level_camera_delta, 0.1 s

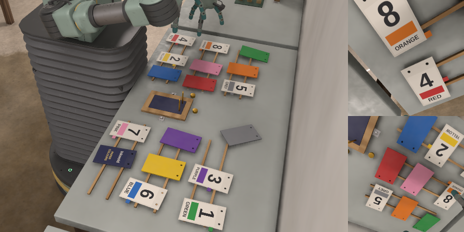R 43 693 1242, 0 100 0, 31 0 95, 142, tips 0 -82 147, 71 41 147, -71 41 147. L 150 857 1491, 0 100 0, -30 0 -95, 142, tips 0 82 147, 71 -41 147, -71 -41 147. Base. Camera 968, 1 69 72, 100 -2 0

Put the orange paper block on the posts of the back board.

R491513483500500500497t500505500i496498500m504498500 L511505485500475500497t500495500i496503500m504503500 B500500500
